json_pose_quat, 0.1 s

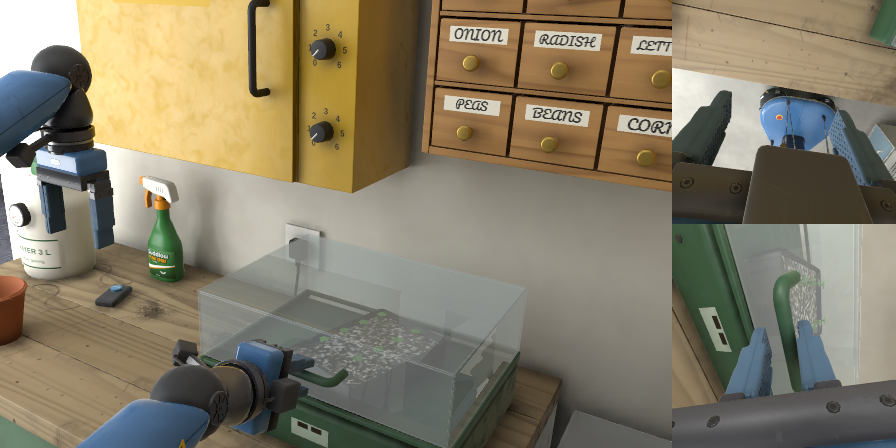R 713 -149 143, 93 5 -37, 37 0 93, 27. L 682 216 272, 0 0 -100, 0 -100 0, 94. Camera 109 -561 612, 81 48 -34, 52 -85 3
{"right": {"position": [0.713, -0.149, 0.143], "rotation": [0.381, 0.574, 0.597, 0.411], "gripper": 0.027}, "left": {"position": [0.682, 0.216, 0.272], "rotation": [0.000, 1.000, 0.000, 0.000], "gripper": 0.094}}

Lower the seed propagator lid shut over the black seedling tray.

{"right": {"position": [0.714, -0.149, 0.144], "rotation": [0.379, 0.575, 0.597, 0.411], "gripper": 0.032}, "left": {"position": [0.683, 0.216, 0.272]}}
